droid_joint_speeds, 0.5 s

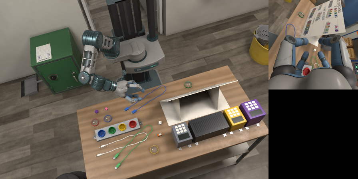R joints 90 -59 28 105 -75 35 39, 449 -76 991, 21 80 -56, 96 -27 -3, 51, tips 0 -34 157, 36 0 157, 0 36 157, -36 0 157. Torso joints 541. Base. Camera 1169 -155 2186, -53 4 -84, 26 96 -12

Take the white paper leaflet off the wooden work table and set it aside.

[-0.34, 0.09, 0.49, -0.53, -0.20, 0.21, -0.24, 0.68, 0.000, -0.011, 0.004, 0.013, 0.000, 0.005, 0.000, 0.015, 0.005, -0.015, 0.000, 0.005, 0.001, 0.000, 0.000, 0.000]
